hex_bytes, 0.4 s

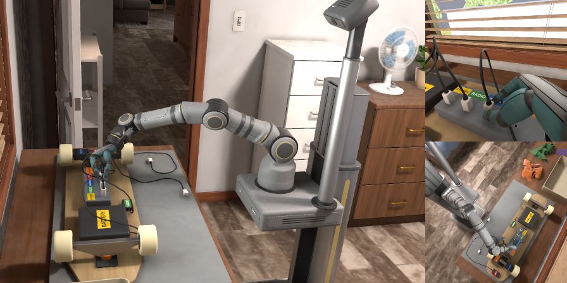R -309 756 1478, 19 70 -69, -96 0 -26, 5, tips 13 25 104, 14 46 106, 6 38 52. Base. Camera 842, 3 38 92, 100 -8 0

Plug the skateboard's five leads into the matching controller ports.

7FE7FA81D80348E805FFF7F77D48187F2821814800800800800800800
